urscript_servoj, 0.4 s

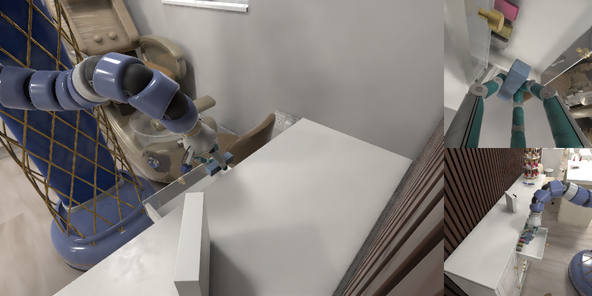R joints -2 10 -28 20 -27 -35 -156, 681 267 769, 5 43 -90, -100 9 -1, 17, tips 0 -32 153, 9 5 147, -6 4 147. Torso joints 517. Camera 1078 -64 1217, -58 53 -62, 69 72 -4
servoj([-0.0284, 0.1772, -0.4957, 0.3548, -0.4734, -0.6176, -2.7251])
rq_move(225)
set_thumb([0.000, -0.032, 0.153])
set_index([0.009, 0.005, 0.147])
set_middle([-0.006, 0.004, 0.147])
set_torso([0.517])

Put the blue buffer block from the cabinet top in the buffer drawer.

servoj([0.0043, 0.1568, -0.4520, 0.3155, -0.4048, -0.5733, -2.8140])
rq_move(251)
set_thumb([0.000, -0.025, 0.152])
set_index([0.008, 0.004, 0.147])
set_middle([-0.002, -0.003, 0.143])
